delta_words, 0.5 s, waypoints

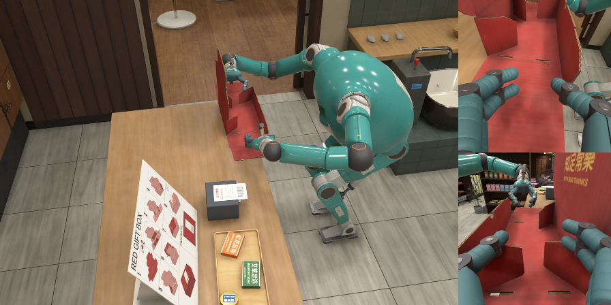R -17 1132 1750, 13 7 -99, -99 -9 -13, 67, tips 0 -42 146, 12 42 147, -12 42 146. L 66 1170 1446, -21 43 88, 97 0 23, 39, tips 0 29 145, 12 -28 147, -12 -27 147. Base. Camera 1218, -3 65 76, 100 4 0

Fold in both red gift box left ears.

R down 11 tipaway 1 tipright 1 open 1t500500500i500500500m500499500 L right 25 down 7 near 6 ccw 1 tipright 1 open 1t500500500i500501500m500499500
